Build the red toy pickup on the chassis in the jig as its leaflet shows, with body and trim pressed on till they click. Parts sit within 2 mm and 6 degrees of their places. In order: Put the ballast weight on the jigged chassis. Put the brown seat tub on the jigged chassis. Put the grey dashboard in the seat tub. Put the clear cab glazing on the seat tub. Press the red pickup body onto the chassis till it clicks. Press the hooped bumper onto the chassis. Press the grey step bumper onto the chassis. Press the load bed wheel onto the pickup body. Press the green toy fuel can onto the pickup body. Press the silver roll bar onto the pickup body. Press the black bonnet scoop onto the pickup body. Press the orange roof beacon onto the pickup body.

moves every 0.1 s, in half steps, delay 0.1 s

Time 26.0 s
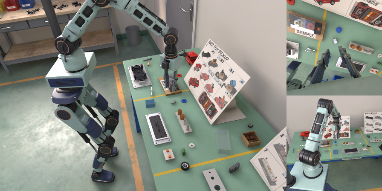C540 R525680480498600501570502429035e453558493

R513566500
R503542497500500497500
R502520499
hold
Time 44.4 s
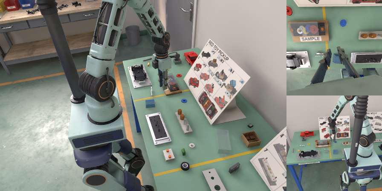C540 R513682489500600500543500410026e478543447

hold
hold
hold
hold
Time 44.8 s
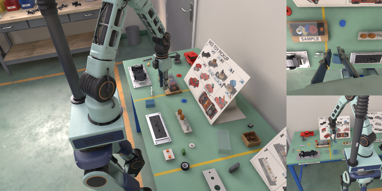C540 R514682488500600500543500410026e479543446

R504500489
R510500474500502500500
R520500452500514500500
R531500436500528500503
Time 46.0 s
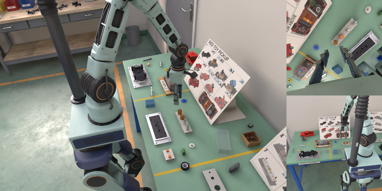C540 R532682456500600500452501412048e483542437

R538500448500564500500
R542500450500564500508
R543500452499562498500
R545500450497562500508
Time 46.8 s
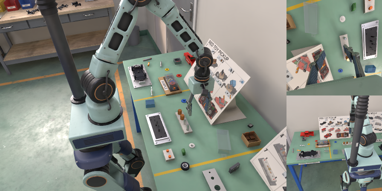C540 R555682433499600500402499480075e494547437

R601500428
R606500431
R607500438499500498500
R611500443
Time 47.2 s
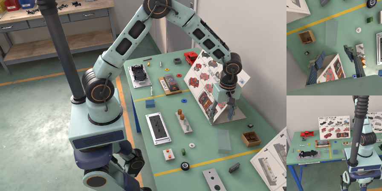C540 R578682418499600500401499484077e508556432

R613502449
R613504454
R594518467
R572532477
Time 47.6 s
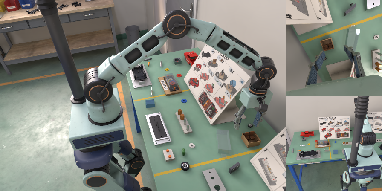C540 R604684407499600500401499484077e526577423

R541534490
R514528499
R501514502
hold
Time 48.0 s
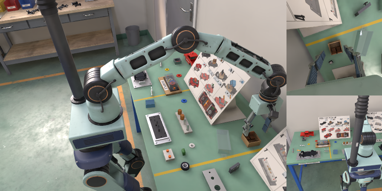C540 R609690405499600500401499484077e530585421

hold
hold
hold
R497510503
R495524504
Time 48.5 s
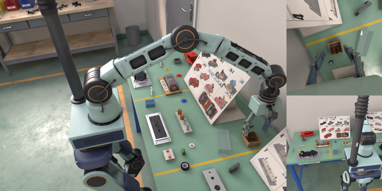C540 R609690405500600500401500484077e530584421

R493542504
R494550502
R496542501
R499526498
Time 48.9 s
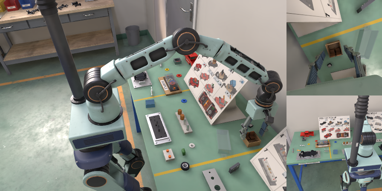C540 R608699406500600500401500484077e532588422

R499514498
hold
hold
R501498502500500500460
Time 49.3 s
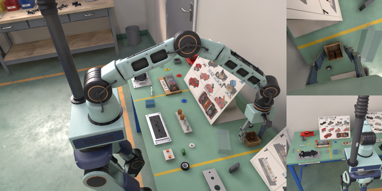C540 R608702406500600500401500484077e532589422

R501500502500500500460
R500500500500500500460
R500500500500500500460
R500500500500500500490
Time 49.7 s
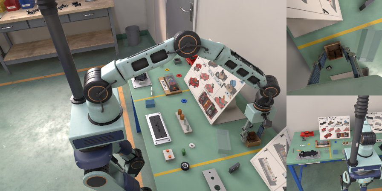C540 R608702406500600500401500484057e532589422

R500500500500500500490
R500500500500500500490
hold
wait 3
R500488500
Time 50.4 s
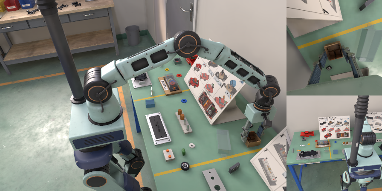C540 R608702406500600500401500484056e532589422

R500472500
R496448501
R487430503
R456424513500496500500
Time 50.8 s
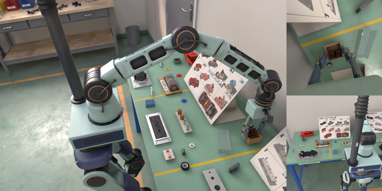C540 R607691407501600500401501484056e529582422

R420434522500490500500
R396452534500482503500
R385474540500476503500
R385492545500466503500
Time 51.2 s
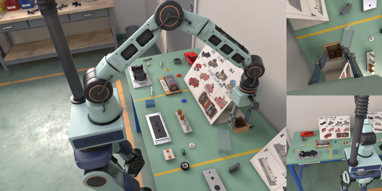C540 R589681412501600500403501474056e518565426

R384498548501458504500
R387500554501448504500
R391502556500442503500
R396502559500438503500
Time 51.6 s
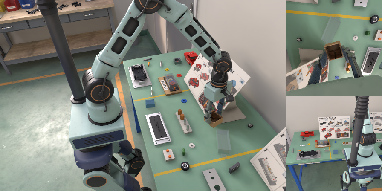C540 R564680422501600500418501442056e502550428

R400500561500436503500
R404500563500436503500
R408500567500436503500
R413500571500436503500
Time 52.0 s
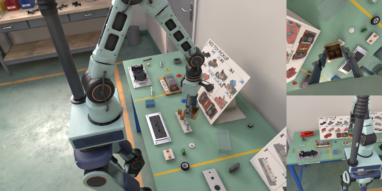C540 R539680437501600500461500408056e486540428

R415500572500436503500
R416500577501438502500
R422500582501438502500
R425500585501436502500
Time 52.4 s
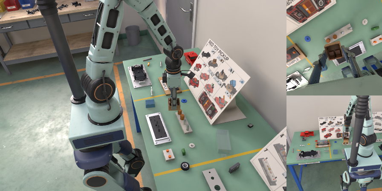C540 R522680452501600500503500400056e478537429

R430500588501436502500
R433502591501436502500
R437502593501438502500
R440500598500436503500
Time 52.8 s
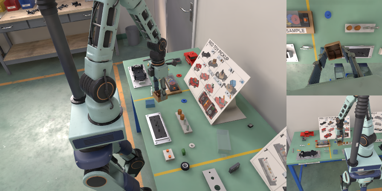C540 R506680471501600500550499413056e473537434

R446500601501436502500
R450500603501436502500
R453500603501436502500
R455500606501438502500
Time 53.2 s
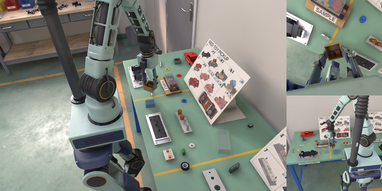C540 R493680493500600499585500448056e473540443

R459502611501438502500
R463502616500440500500e505536560
R467500617502446499500e502540563
R471500622503454500500e506546565
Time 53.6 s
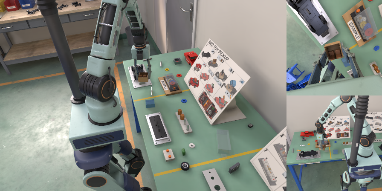C540 R484680518500600499600500492056e474547455

R473502622503464500500
R479506623502472499500
R482510618502480499500
R488526595503488500500
